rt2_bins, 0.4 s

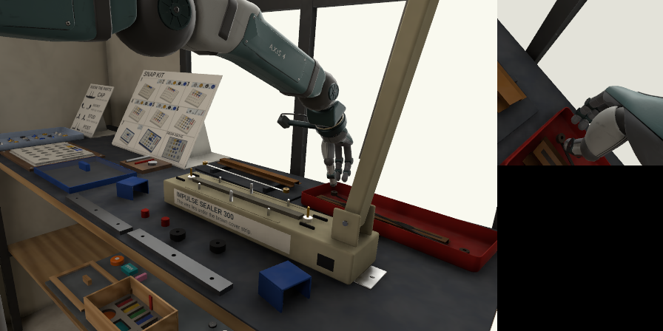R 18 -804 56, -10 -5 -99, 6 -100 4, 25, tips 15 27 124, 24 67 126, 6 67 126. Base. Camera -344 -83 310, 63 -72 -28, -74 -67 3

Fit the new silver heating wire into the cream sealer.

0 136 146 176 129 126 128 190 128 128 128 128 128 128 128 128 128 128 128 128
